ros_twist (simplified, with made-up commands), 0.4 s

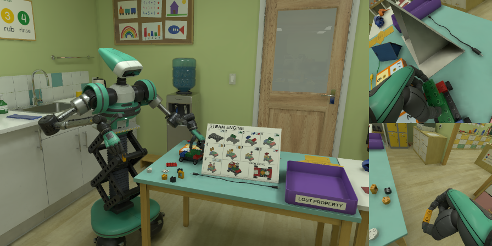R 460 -304 153, 17 38 -91, 91 -42 0, 15, tips 15 26 124, 16 67 125, 6 45 62, -10 43 56, -22 42 51. L 567 175 70, -8 -22 -97, -95 -28 14, 38, tips 15 -11 124, 13 -83 124, 6 -45 63, -10 -43 56, -22 -41 51. Base. Camera 1620 -1143 655, -64 73 -23, 75 66 1

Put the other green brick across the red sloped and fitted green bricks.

right_twist: {linear: {x: 0.000, y: 0.000, z: 0.000}, angular: {x: 0.00, y: 0.00, z: 0.00}}
right_gripper: {position: 0.000}
right_thumb: {thumb_x: 0.000, thumb_y: 0.000, thumb_z: 0.000}
right_index: {index_x: 0.000, index_y: 0.000, index_z: 0.000}
right_middle: {middle_x: 0.000, middle_y: 0.000, middle_z: 0.000}
right_ring: {ring_x: 0.000, ring_y: 0.000, ring_z: 0.000}
right_little: {little_x: 0.000, little_y: 0.000, little_z: 0.000}
left_twist: {linear: {x: -0.003, y: -0.012, z: 0.005}, angular: {x: 0.03, y: 0.00, z: -0.18}}
left_gripper: {position: 0.023}
left_thumb: {thumb_x: 0.000, thumb_y: 0.000, thumb_z: 0.000}
left_index: {index_x: 0.000, index_y: 0.000, index_z: 0.000}
left_middle: {middle_x: 0.000, middle_y: 0.000, middle_z: 0.000}
left_ring: {ring_x: 0.000, ring_y: 0.000, ring_z: 0.000}
left_little: {little_x: 0.000, little_y: 0.000, little_z: 0.000}
cmd_vel: {linear: {x: 0.000, y: 0.000}, angular: {z: 0.000}}
